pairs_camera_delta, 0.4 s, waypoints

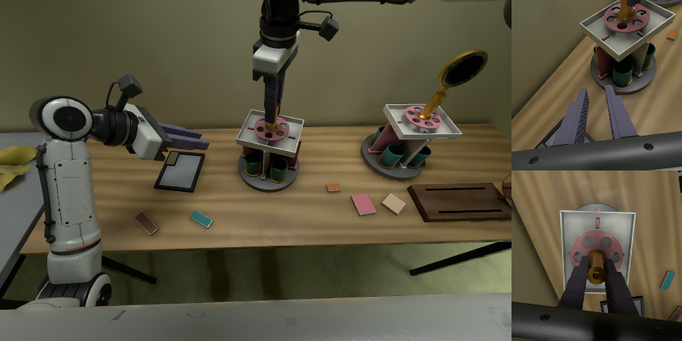R 42 -141 517, 0 58 81, -41 74 -53, 24. L -141 -75 522, 56 1 83, 64 63 -44, 26. Base. Camera 562, 0 -58 -81

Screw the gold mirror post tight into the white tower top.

R: position x=+0 y=+0 z=+0 rotation rx=+0.0 ry=-0.5 rz=+0.2 grip=+11 | L: position x=+0 y=-1 z=-1 | base forward=+0 left=+0 turn_left=+0.0
